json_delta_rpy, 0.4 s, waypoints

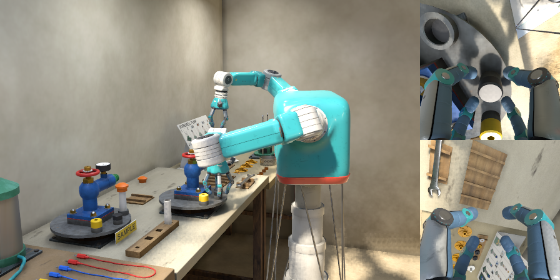R 385 -377 274, 14 0 -99, 75 -66 10, 46, tips 0 -30 123, 30 0 123, 0 30 123, -30 0 123. L 345 42 79, 1 1 -100, -98 -18 -1, 49, tips 0 32 123, 31 0 123, 0 -31 123, -32 0 123. Base. Camera 177 1732 605, 11 -98 -19, -99 -11 -2

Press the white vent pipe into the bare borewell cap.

{"right": {"position": {"x": 0.1, "y": 0.0, "z": -0.1}, "thumb": {"thumb_x": 0.0, "thumb_y": -0.6, "thumb_z": 0.4}, "index": {"index_x": -0.1, "index_y": 0.0, "index_z": 0.1}, "middle": {"middle_x": 0.0, "middle_y": 0.7, "middle_z": 0.0}, "ring": {"ring_x": -0.3, "ring_y": 0.0, "ring_z": 0.3}}, "left": {"position": {"x": -0.7, "y": 0.2, "z": 23.0}, "grip": 0.40, "thumb": {"thumb_x": 0.0, "thumb_y": 0.4, "thumb_z": 0.1}, "index": {"index_x": 0.3, "index_y": 0.0, "index_z": -0.1}, "middle": {"middle_x": 0.0, "middle_y": -0.5, "middle_z": 0.1}, "ring": {"ring_x": 0.1, "ring_y": 0.0, "ring_z": -0.5}}}
